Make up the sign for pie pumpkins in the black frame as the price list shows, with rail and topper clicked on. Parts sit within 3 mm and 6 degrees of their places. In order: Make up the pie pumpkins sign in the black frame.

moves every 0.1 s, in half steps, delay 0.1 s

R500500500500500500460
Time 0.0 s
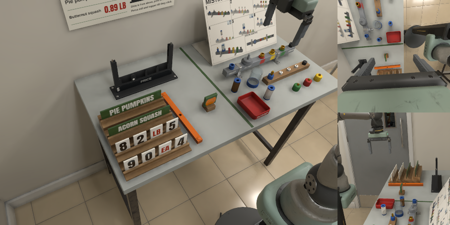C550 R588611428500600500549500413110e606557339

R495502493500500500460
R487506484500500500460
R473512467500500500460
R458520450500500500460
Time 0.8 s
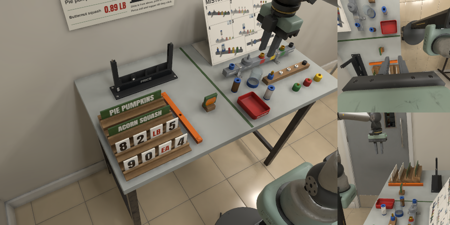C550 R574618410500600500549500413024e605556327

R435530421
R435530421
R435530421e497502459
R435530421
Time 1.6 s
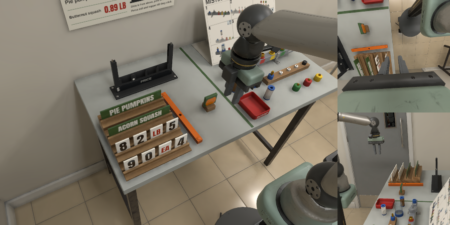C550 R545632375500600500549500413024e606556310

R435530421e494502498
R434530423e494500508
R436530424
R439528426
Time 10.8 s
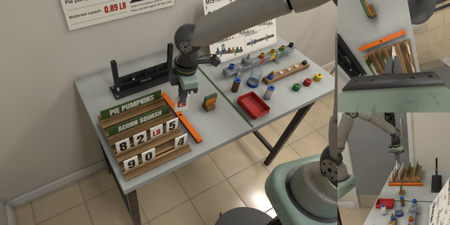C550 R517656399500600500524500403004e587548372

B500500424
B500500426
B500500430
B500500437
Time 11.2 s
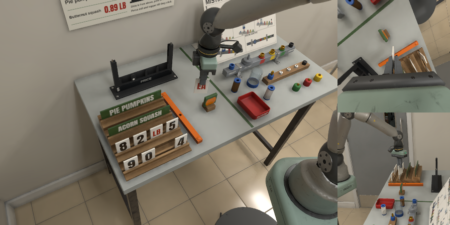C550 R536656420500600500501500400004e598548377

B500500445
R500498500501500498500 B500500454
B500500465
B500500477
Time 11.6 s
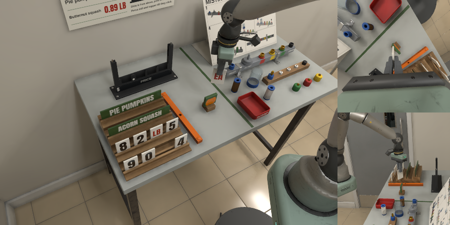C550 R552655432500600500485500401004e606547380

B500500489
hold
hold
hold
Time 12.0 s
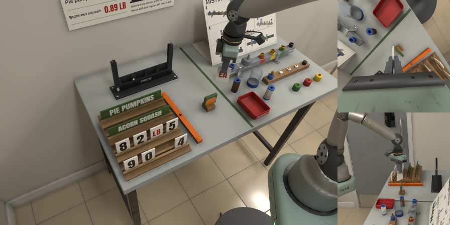C550 R555655434500600500482500402004e608547380

hold
R488500505500496500500
R473500514500492500500
R450502526500484500500
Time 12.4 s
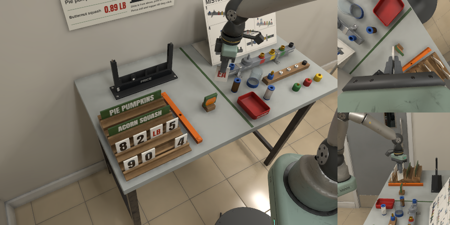C550 R553655435500600500484500401004e608548381

R428500537500478500500
R412500544500472500500
R404502548502470501500
R401502548502470501500e447562558
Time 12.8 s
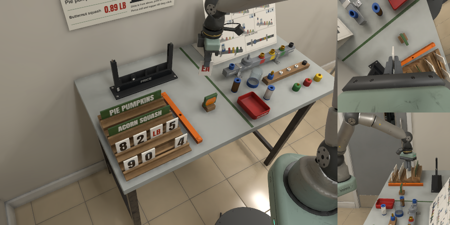C550 R536655443501600500502500400004e601555391

R401500548500470500500
R402500549500470500500
R402502549502468501500
R406502555502470501500
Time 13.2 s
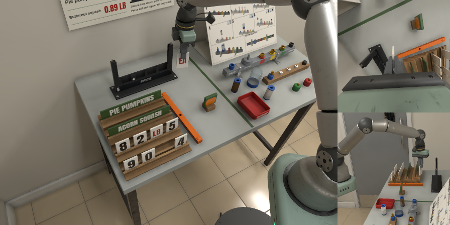C550 R515655454501600499525499403004e587570402

R414502561502470501500
R431508565502472501500
R452516564502478501500
R478532546502488501500
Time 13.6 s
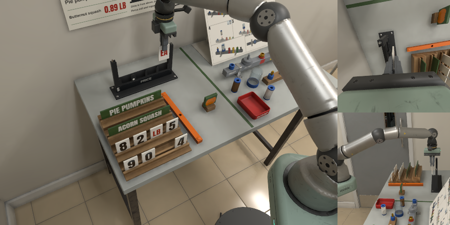C550 R498657467500600499545499411004e568590408

R495544525
R504536511
R503526505
R502516501
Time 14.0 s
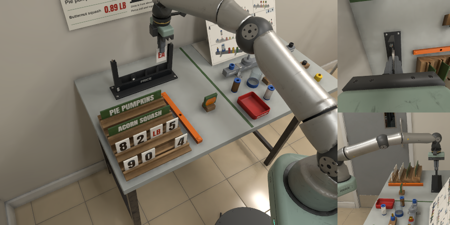C550 R497665472500600500548500412004e562601409

R502508501
hold
hold
hold
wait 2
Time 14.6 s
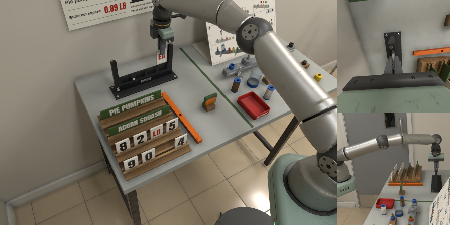C550 R497666472500600500548500412004e562601409

R500502500
R503506503
R505508504
R505510504
R503510503
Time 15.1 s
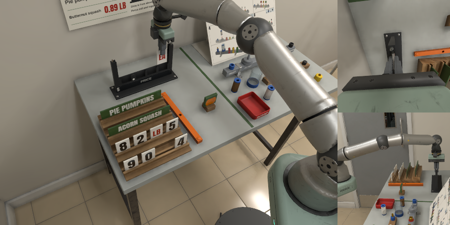C550 R497667473500600500548500412004e562602410

R502510501
R502510501
R500510500
R500510500
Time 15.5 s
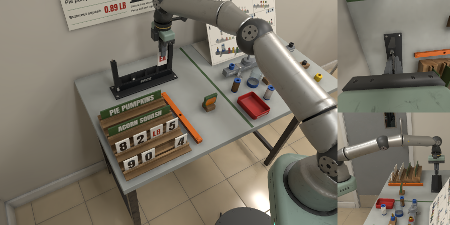C550 R498670473500600500548500412004e562603410

R500510500
R500510500
R500510500
R500510500
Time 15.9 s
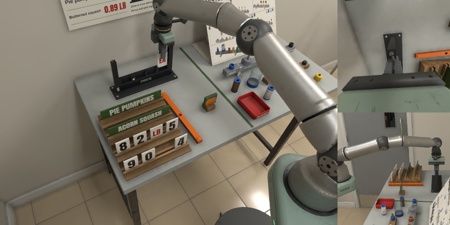C550 R498672473500600500548500412004e563603410

R500510500
R500510500
R500512500
R500512500
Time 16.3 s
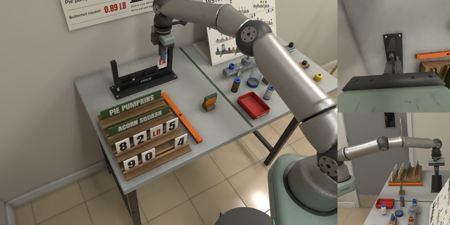C550 R498674473500600500548500412004e563604411

R500510500
R500510500
R500510500
R500510500
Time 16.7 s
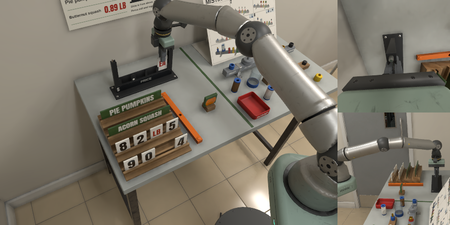C550 R498677473500600500548500412004e563605411

R500506500
hold
R500500500
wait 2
R500500500499500502517
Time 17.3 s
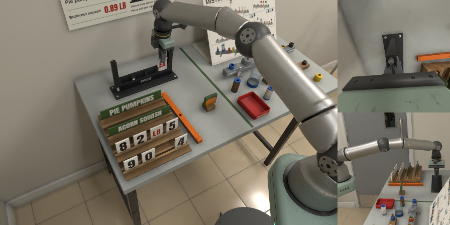C550 R498678473500600500548500412004e563606411

hold
hold
hold
R500496500
R500484500
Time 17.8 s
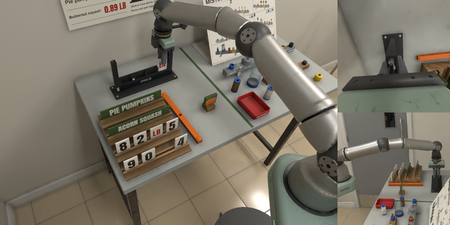C550 R498678473499600499548500412021e563606411

R501466498
R505442491e515466497
R512434476e533444498
R523452449499500502500
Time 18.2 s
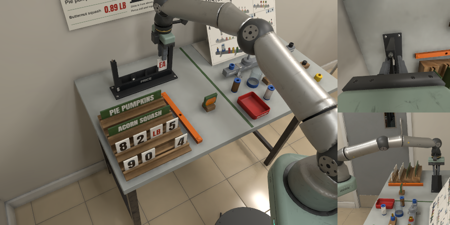C550 R498671472499600500548500412021e564602411

R534478424497500503500
R525492407496500505500
R503498396495500506503
R482502392495500506500
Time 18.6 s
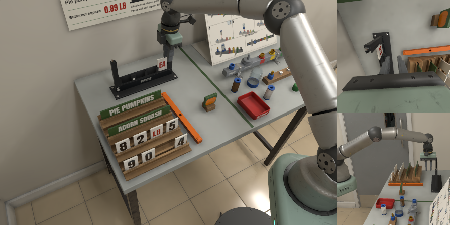C550 R504664457497600499548500412021e578583408

R471502393496500505500e509460476
R467500395496500505500e501468477
R464500395495500506500e495470475
R464500395495500506500e490472474
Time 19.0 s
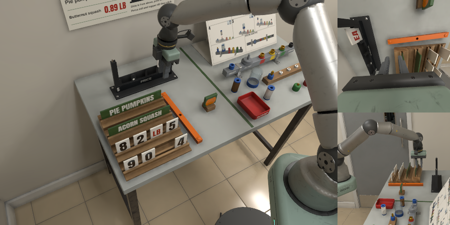C550 R498664434493600496548500412024e580573403

R464500395496500505500e486474473
R467500395498500506500e484476472
R467500395498500506500
R466500397496500505500
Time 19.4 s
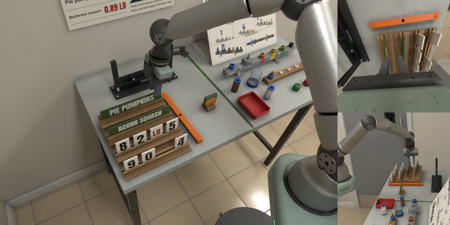C550 R491664411488599494548500412024e577567397

R464502395495500506500
R467500395495500506500
R469500396496500505500
R466500397498500506500e470490470
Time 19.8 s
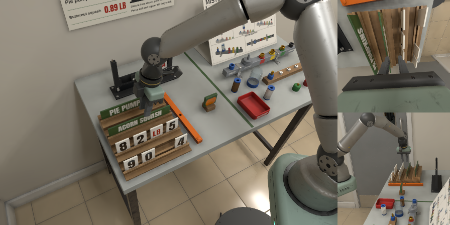C550 R483664388484598491548500412024e572563389

R466502397498500506500
R469508402496500505500
R472518412496500505500
R480532439496500505500
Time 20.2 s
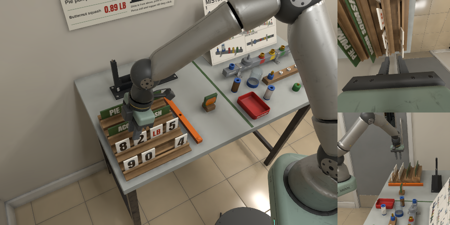C550 R476665365481598490548500412024e564561382

R488542464
R494538485499500504500
R498528493
R500516500
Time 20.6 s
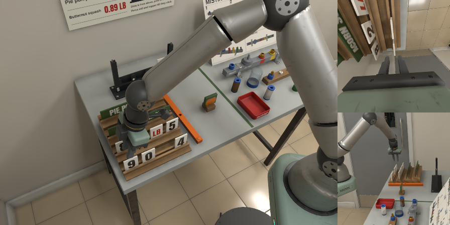C550 R473673356478597488547500412024e558563379

R499508502
hold
hold
hold
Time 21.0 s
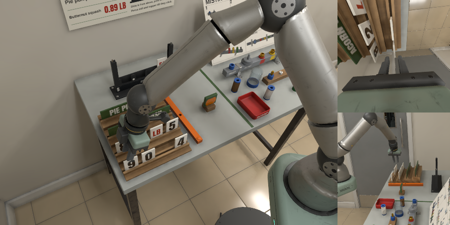C550 R473675356477597488548500412024e557564379

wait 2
R504512498
R508524499
R506536499498498499500
R503542500
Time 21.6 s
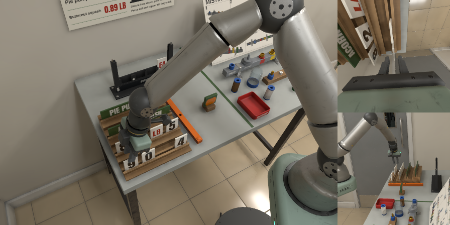C550 R474679356477597488548500412024e556565379

R500536500500500500500
R501524498
R500512500
R499506502
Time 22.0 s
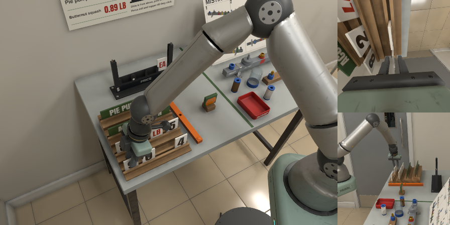C550 R474686356478597487548500412024e552568380

R500502500
hold
hold
R500500500500500500476
hold
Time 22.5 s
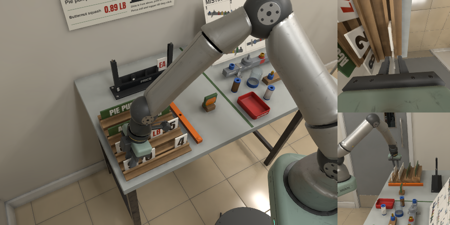C550 R474686356478597487548500412024e552569380

hold
hold
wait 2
R500488500e508498506
R500470500
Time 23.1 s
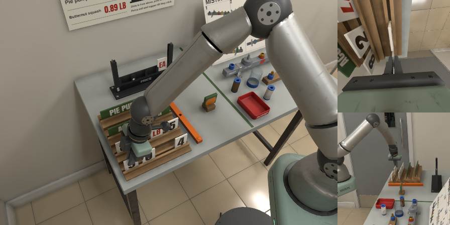C550 R474686356478597487548500412004e552569380

R500444500
R500422500
R501404506
R500400516
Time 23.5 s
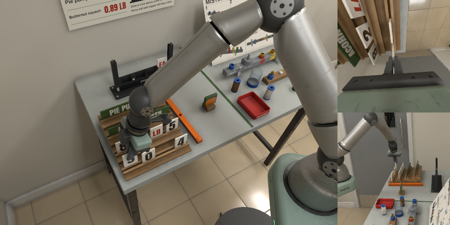C550 R474675356477597488548500412004e558564380

R503418544
R509444574e546496530
R511470597
R512490605
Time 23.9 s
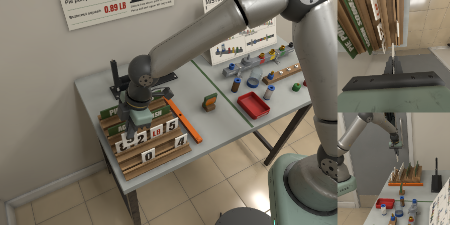C550 R475657365478597488548500412004e568558382

R510500607
R512502608
R510502607e520532542
R510502607e517534542
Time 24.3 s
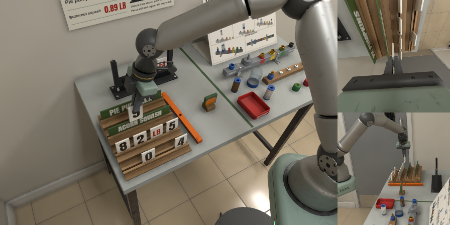C550 R478655388478597487548499412004e574563391

R512502608e515534538
R512500608e512534536
R510500607
R510500607
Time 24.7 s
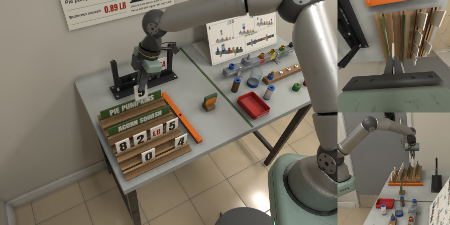C550 R480656412478597487548499412004e577571400

R512502605
R512500608
R510500607
R510500604
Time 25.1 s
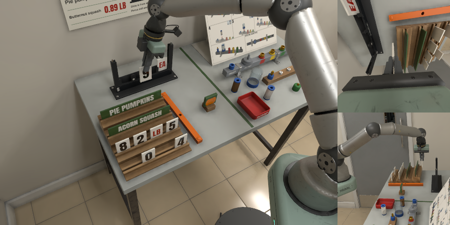C550 R483656436478597487548499412004e576580406

R510502601e474566522
R509502593
R509514577
R505524556
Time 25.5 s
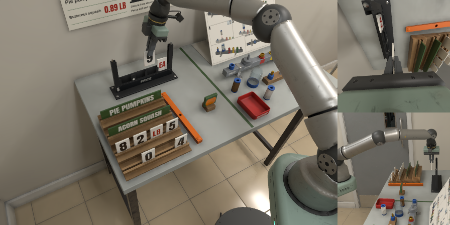C550 R485656458478597487548499412004e570594411

R502540533
R499546514
R499538504
R500526500
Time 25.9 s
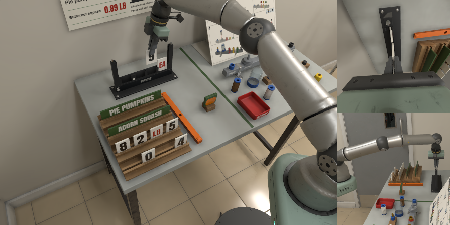C550 R486663466478597487548499412004e565604412

R500514500
R500508500
hold
hold
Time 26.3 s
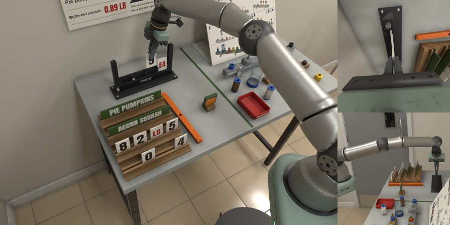C550 R486668466478597487548500412004e565605412

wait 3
R500502500
R500506500
R500510500
R500510500
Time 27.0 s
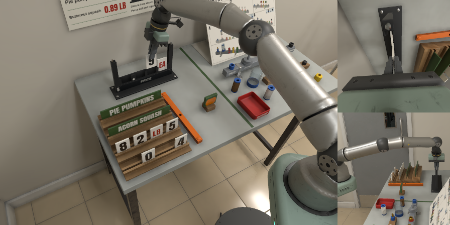C550 R486668466478597487548500412004e565605412

R500510500
R500510500
R500510500
R500510500
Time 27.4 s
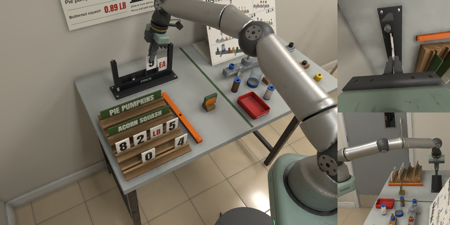C550 R486671466478597487548500412004e565606413

R500512500
R500512500
R500510500
R500508500
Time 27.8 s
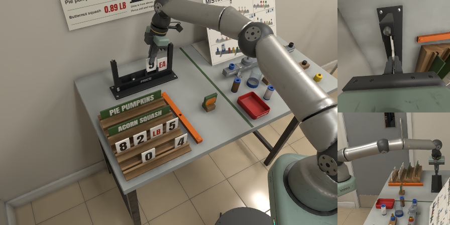C550 R486673466478597487548500412004e565607413

R500510500
R500510500
R500510500
R500510500
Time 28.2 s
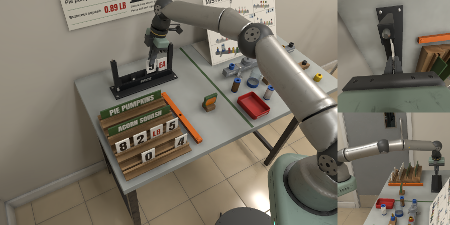C550 R486675466478597487548500412004e565608413

R500510500
R500510500
R500508500
R500506500
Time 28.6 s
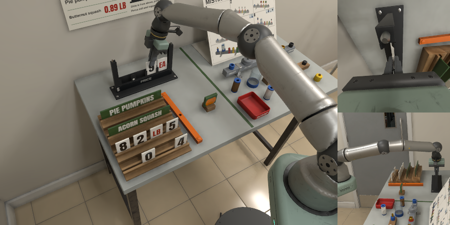C550 R486677466478597487548500412004e565609413

hold
hold
hold
R500500500499500502517
hold
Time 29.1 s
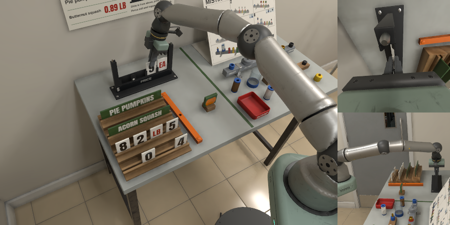C550 R486678466478597487548500412004e565609413

hold
hold
R500492500
R500482500
R503462497
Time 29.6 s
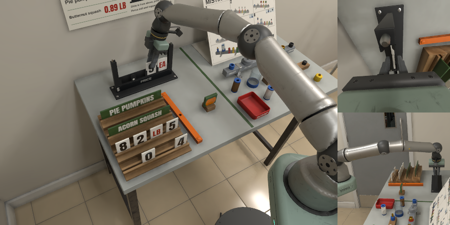C550 R486677466477596487548499412021e566609414

R505438491
R514436473
R530458444e571420502
R541480422500500503500e588414500
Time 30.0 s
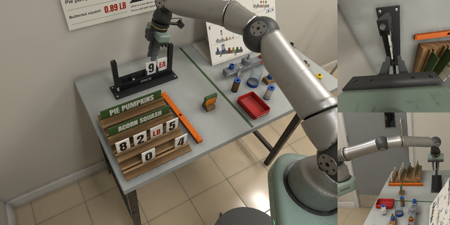C550 R487667463477596487548500412021e569600413

R542492411e583420491
R537498401497500503503
R534500399
R531502399
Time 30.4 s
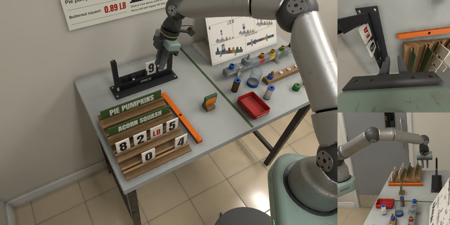C550 R496664445475596487548501412021e587583411

R528502396496500502500
R528500396
R529500399497498503500e531454469
R529500399e528456469
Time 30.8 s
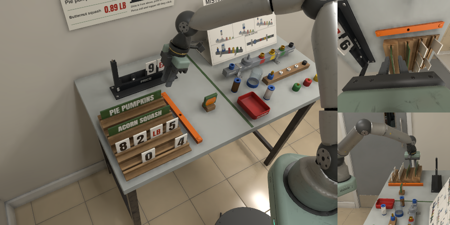C550 R502664422474595486547500412024e595569404

R530500400499500502500e522456464
R529500399499500502500e516458459
R529502399497500503500e513460456
R528504404
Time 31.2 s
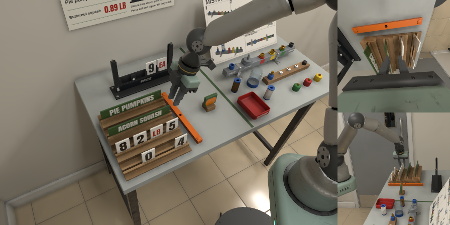C550 R509664400472595486548501412024e600559395

R526514412
R520526428497498500500
R513538456
R507540479499500502500
